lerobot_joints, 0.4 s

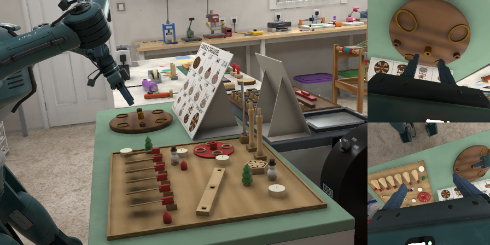R joints 104 1 -66 89 -75 114 -86, 348 57 319, 0 0 -100, 0 100 0, 110. L joints 115 81 -125 130 -115 63 -126, 418 328 95, 44 0 -90, 0 100 0, 46. Torso joints 405. Base. Camera 429 -1167 450, 12 95 -29, 99 -14 -8
{"right_j1.pos": 104.0, "right_j2.pos": 1.2, "right_j3.pos": -66.2, "right_j4.pos": 89.4, "right_j5.pos": -75.0, "right_j6.pos": 113.5, "right_j7.pos": -85.6, "right_grip.pos": 100, "left_j1.pos": 114.7, "left_j2.pos": 81.1, "left_j3.pos": -124.5, "left_j4.pos": 129.6, "left_j5.pos": -114.9, "left_j6.pos": 63.5, "left_j7.pos": -125.7, "left_grip.pos": 42, "t1.pos": 404.8, "forward.pos": 0.0, "left.pos": 0.0, "turn_left.pos": 0.0}

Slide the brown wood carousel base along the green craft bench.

{"right_j1.pos": 104.0, "right_j2.pos": 1.2, "right_j3.pos": -66.2, "right_j4.pos": 89.4, "right_j5.pos": -75.0, "right_j6.pos": 113.5, "right_j7.pos": -85.7, "right_grip.pos": 100, "left_j1.pos": 107.8, "left_j2.pos": 79.7, "left_j3.pos": -122.1, "left_j4.pos": 127.8, "left_j5.pos": -120.3, "left_j6.pos": 59.7, "left_j7.pos": -123.2, "left_grip.pos": 42, "t1.pos": 404.3, "forward.pos": -0.2, "left.pos": -0.3, "turn_left.pos": 0.0}
